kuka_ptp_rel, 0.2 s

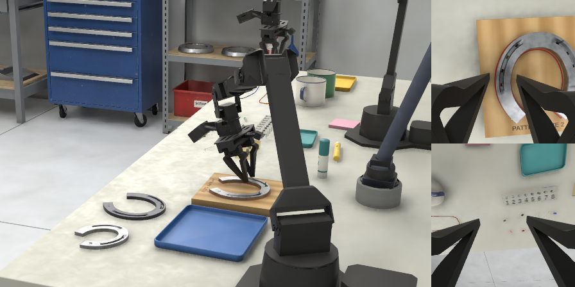R joints 1 -4 100 -2 85 2, 396 -471 199, 0 -4 -100, 2 100 -4, 66. L joints 55 38 72 14 83 48, 294 58 35, -31 3 -95, 5 100 1, 38. Camera -183 1538 631, 33 -89 -32, -93 -36 2

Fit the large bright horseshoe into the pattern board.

L: PTP_REL {A1 0.01, A2 -0.05, A3 -0.04, A4 0.00, A5 0.38, A6 0.06}
